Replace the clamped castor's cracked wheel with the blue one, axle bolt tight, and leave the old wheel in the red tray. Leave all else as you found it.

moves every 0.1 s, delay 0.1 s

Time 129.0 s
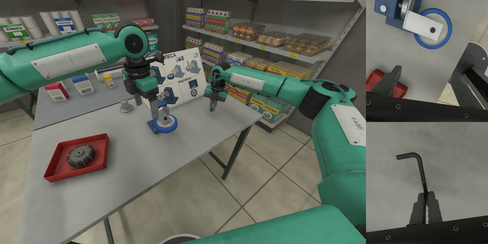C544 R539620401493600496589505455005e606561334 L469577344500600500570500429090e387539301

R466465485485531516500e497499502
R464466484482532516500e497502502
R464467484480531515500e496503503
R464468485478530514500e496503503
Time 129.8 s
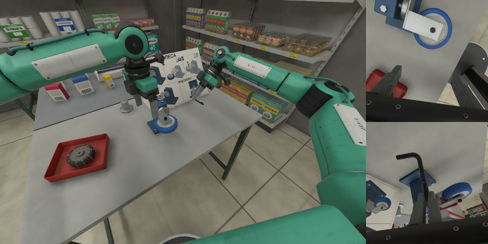C544 R509594389440575473520481404005e605561334 L469578344500600500570500429090e387539302

R466474485468522510500
R467475485467519509500
R467476485466517509500e492509504
R466478485464515508500 Le501499500
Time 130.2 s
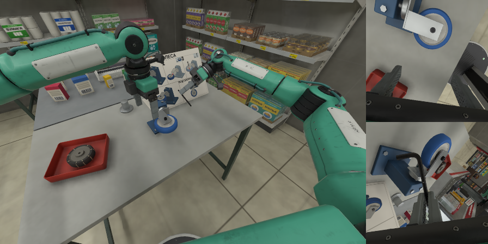C544 R493582382419546464495433426005e603566335 L469577344500600500570500429090e387539301

R466479486463512507500
R468481486463509507500
R470485487463507507500
R472490488466505506500
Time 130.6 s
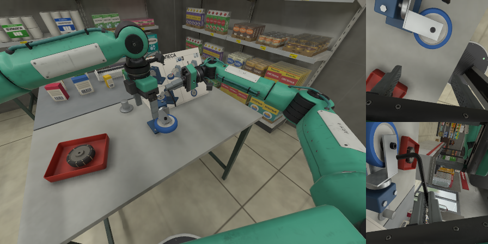C544 R479574377410516459495404473005e598572337 L469577344500600500570500429090e387538301

R480504491475503505500
R487518493484501503500
R494527496492501502500
R498528498
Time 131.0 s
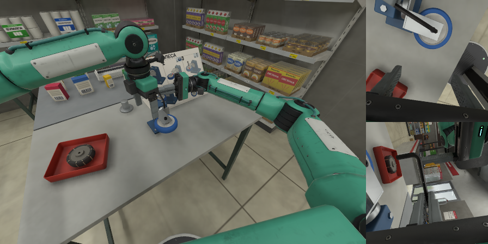C544 R472581374408500460500400500005e595581336 L469577344500600500570500429090e387538301

R500521499
R500511499
hold
hold
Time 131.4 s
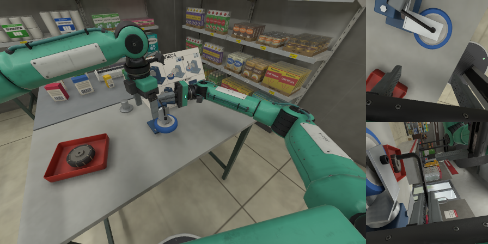C544 R473587374408500460500400500005e595585335 L469577344500600500570500429090e387538301

R500499499
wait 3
R500500498
R500502499
R501504499
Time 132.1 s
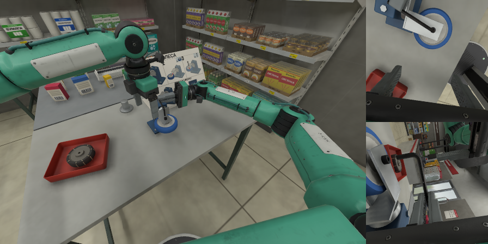C544 R473588374408500460500400500005e595585335 L469577344500600500570500429090e387538301

R501504499
R501503499
R500503499
hold
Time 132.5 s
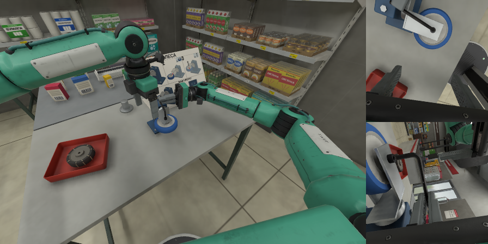C544 R473589374408500460500400500005e595586335 L469577344500600500570500429090e387538301

R499501499
hold
R500500498
hold
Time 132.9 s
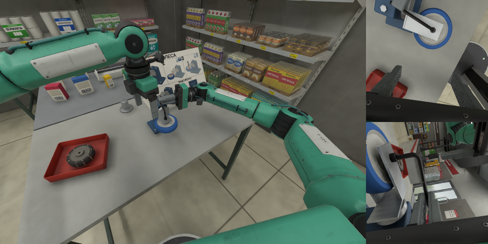C544 R473590374408500460500400500005e595586335 L469577344500600500570500429090e387538301

hold
R500500499
hold
R499501499
R500503499
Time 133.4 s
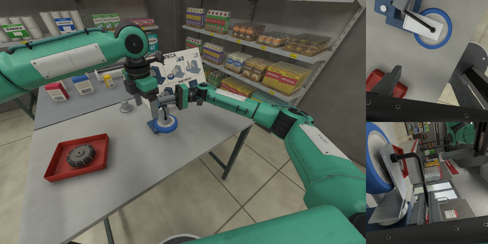C544 R473590374408500460500400500005e595586335 L469577344500600500570500429090e387538301

R500503499
hold
hold
R500500498501500500517
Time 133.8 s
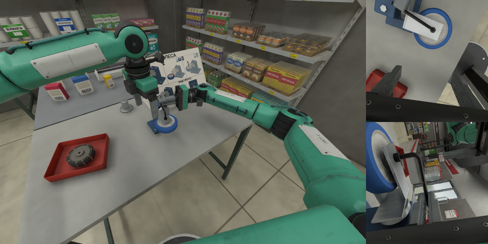C544 R473591375408500460500400501005e595587335 L469577344500600500570500429090e387538301

hold
R499499499
R499498499
R498498498
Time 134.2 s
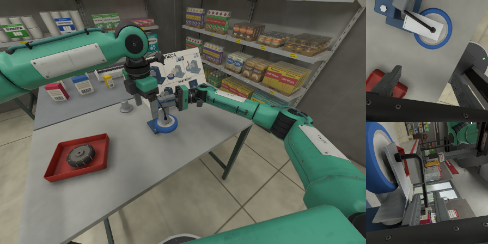C544 R473592374408500460500400500022e595587335 L469577344500600500570500429090e387538301

R496498497
R496499497
hold
R499499498
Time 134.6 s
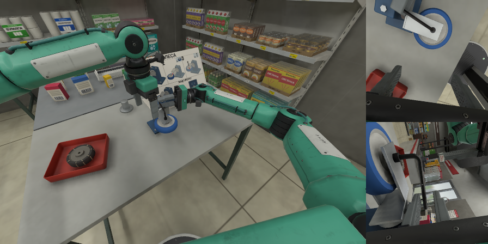C544 R472592374408500460500400500022e594587335 L469577344500600500570500429090e387538301

R499499499500500500477
R500499499
hold
hold
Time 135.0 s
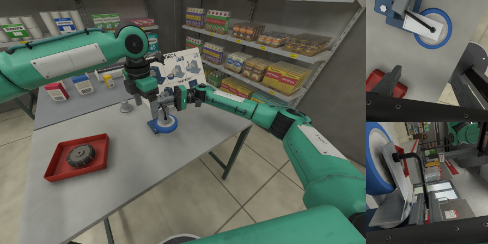C544 R472591374408500460500400500006e594587335 L469577344500600500570500429090e387538301

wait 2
R501500499500501500500
R503499500501505500500
R505499501501507500500
R505499501501508500500
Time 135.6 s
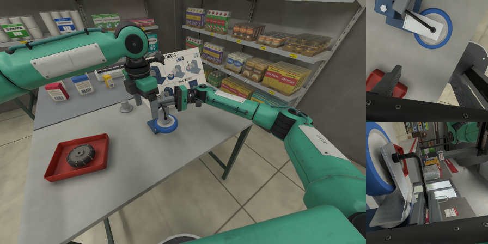C544 R472591374406500465500400500005e597588334 L469577344500600500570500429090e387538301

R505499501500507499500
R506500501500507499500
R506500501500508500500
R507500501500508500500
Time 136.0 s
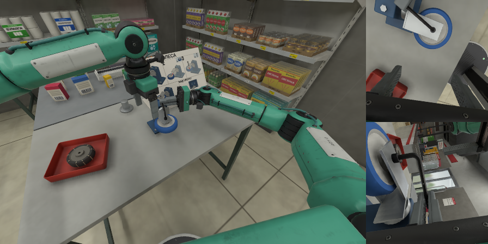C544 R474591375403500476500400500005e603588331 L469577344500600500570500429090e388538301

R507500501500507500500
R507500500500507500500
R508500500500507499500e511497495
R508500500500507499500e511496495
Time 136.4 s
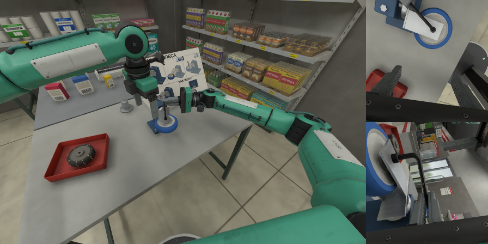C544 R476591376401499486501400500005e607589329 L469577344500600500570500429090e388538301

R508500500500507500500
R509500500500506500500
R509500499500506500500
R510499499500507500500
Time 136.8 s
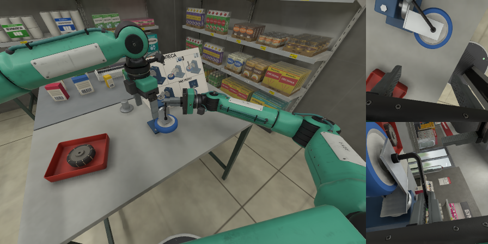C544 R479591376400500498500400500005e613588326 L469577344500600500570500429090e388538301

R510499499500506500500
R508500499500504499500
R507499498500503499500
R506499498500502500500
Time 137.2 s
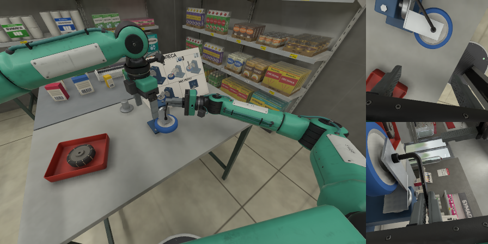C544 R481591376400500507500400500005e616588324 L469577344500600500570500429090e388538301

R501499499500500500500
R501499500500500500500
hold
hold
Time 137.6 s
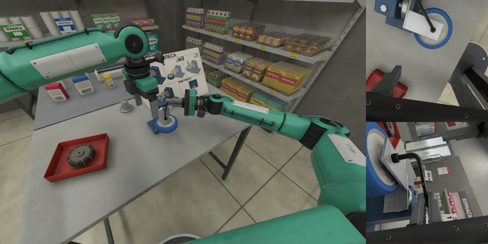C544 R480591377400500508500400500005e616588324 L469577344500600500570500429090e387538301

hold
hold
R501499500 L494500496500500500520
R500499500500500500500 L485502492
R499499500500498500500 L469505485
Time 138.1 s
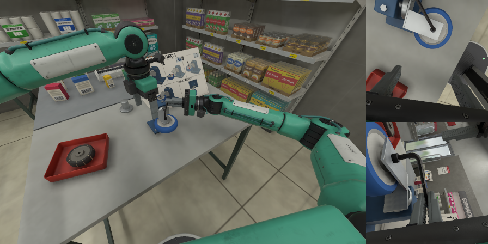C544 R480592377400500508500400500005e615588324 L468578344500600500570500429100e386538301

R497498500500496500500 L456507479
R497497500 L448508475e456510466
R498494500500498500500 L446509473e456510461
R499490500 L448508474e459511459
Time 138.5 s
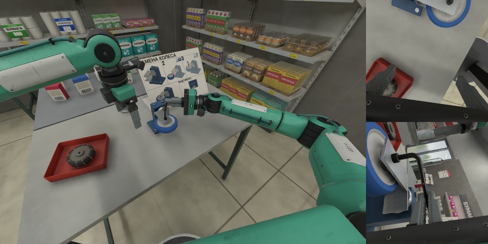C544 R479592376400501503499400500005e614587325 L448581334500600501570500429110e367543285

R499487500 L452508477e466511461
R500483499 L465506483
R500478499 L479503489
R501474499 L491500494
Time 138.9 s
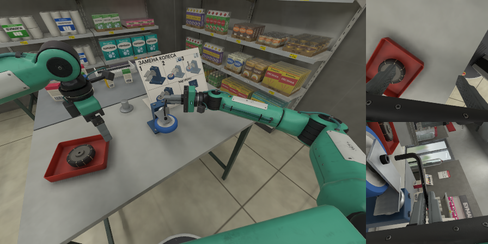C544 R479585377400500503500400500005e615583326 L430584326500600501570500429110e356546272

R501474499
R502475500502500499500
R504479501506499497500
R511490503515497491500
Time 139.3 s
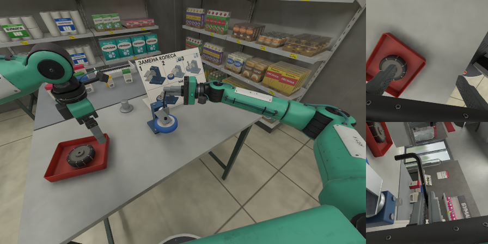C544 R479576377400501503499400499005e615578327 L429585325500600501570500429110e355547271

R519501506524496486500
R525508509531494482500
R528513510535491480500
R529517511535487479500
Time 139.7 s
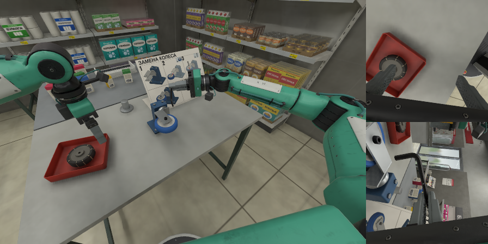C544 R487575380402519500482408466005e618567327 L429585325500600500570500429110e355547271

R529519512534485479500e499482502
R529520511533482480500
R530520511532480480500
R530522511530477481500
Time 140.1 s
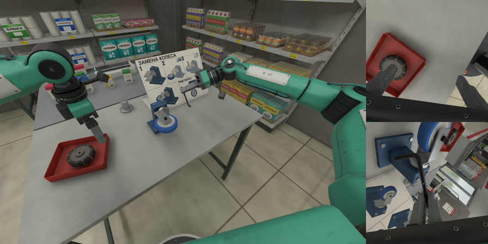C544 R499583385413548497473445421005e619560326 L429585325500600500570500429110e355547271

R530522511528475481500
R531524511526473481500
R531526511525471481500e489493507
R531527510523469481500
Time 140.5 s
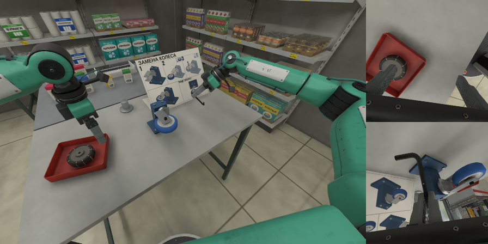C544 R513593391432573494498489401005e617558328 L429585325500600500570500429110e355547271

R531527511520467482500
R532529511517465482500
R532531511515464482500
R532531511512463483500
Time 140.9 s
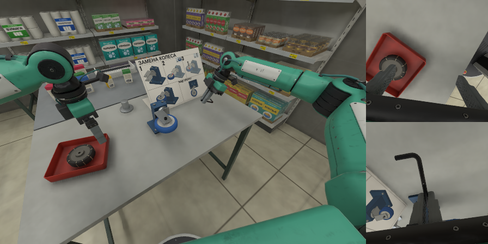C544 R527606396458590491546513412005e612557331 L429585325500600500570500429110e355547271

R531532510509463483500e482502510
R527533509507467485500e483501509
R522532507504473488500e485506508
R514529504502482492500
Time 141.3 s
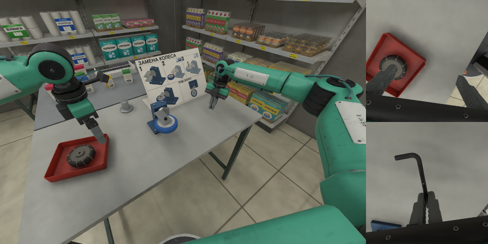C544 R542621402489599490589505454005e605558334 L429585325500600500570500429110e355546271

R506524501501492496500 L500499499
R502517499
R500508499501499500500
R499504499
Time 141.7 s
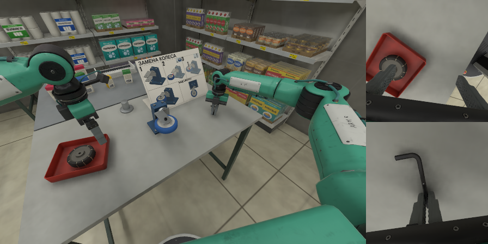C544 R544631403496599490594500465005e604562335 L429585325500600500570500429110e355547271

R500503498500500500519
hold
R500500499
hold
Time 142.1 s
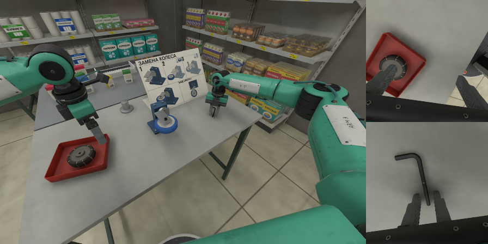C544 R544632403496599490594500466024e604562335 L429585325500600500570500429110e355547271

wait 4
L501499499
hold
hold
hold
R500494499
R500487499
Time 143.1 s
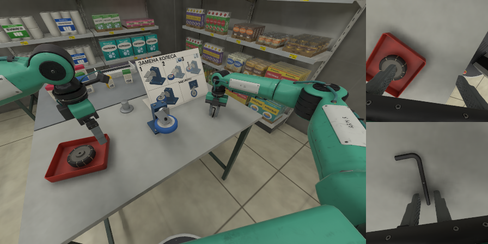C544 R544632403496599490594500466024e604562335 L429585325500600500570500429110e355547271

R501475497
R503467494500500500540
R506461487500500500540
R510459478500500500540
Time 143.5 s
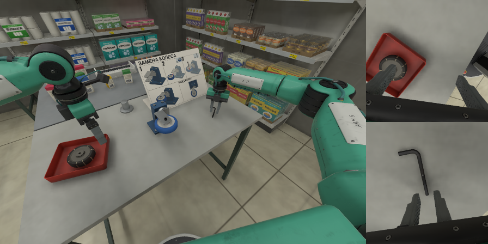C544 R545621401496599490594500465041e607557333 L429585325500600500570500429110e355547271

R513457471500500500540e524479484
R515458466500500500540
R516458464
R516458464
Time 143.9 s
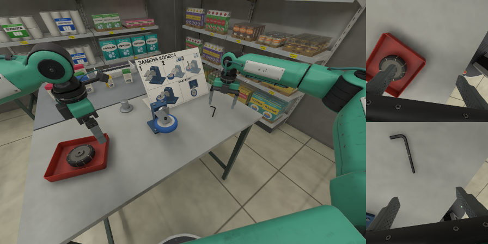C544 R550605390496600491594500465110e616549327 L429584325500600500570500429110e355546271

R515461466
R513465470
R510474478
R506484486
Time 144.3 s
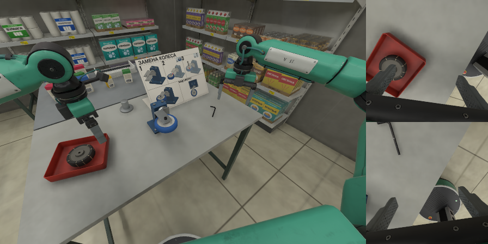C544 R557587375496599491594501465110e628544317 L429584325500600500570500429110e355546272

R502493493 L500500500
hold
R500499499
hold
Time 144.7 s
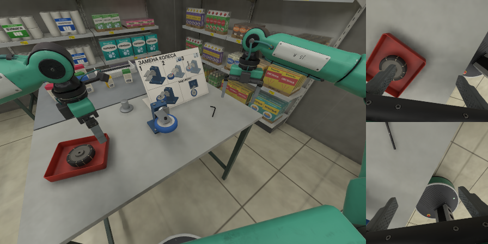C544 R558585373496599490594500465110e629544316 L429584326500600500570500429110e355547272

hold
hold
hold
hold
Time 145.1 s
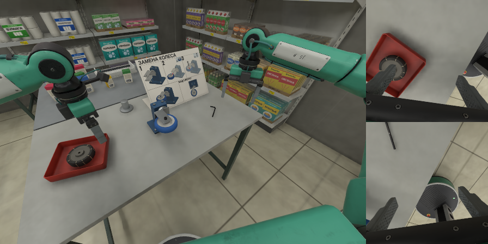C544 R558585373496599490594500465110e629544316 L429584326500600500570500429110e355547272

hold
hold
hold
hold
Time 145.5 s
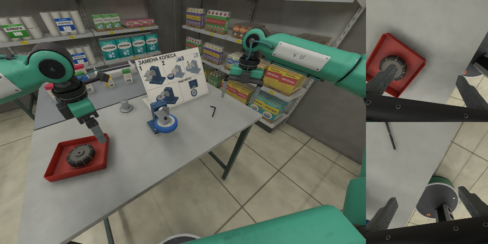C544 R558585373496599490594500465110e629544316 L429584326500600500570500429110e355547272

done
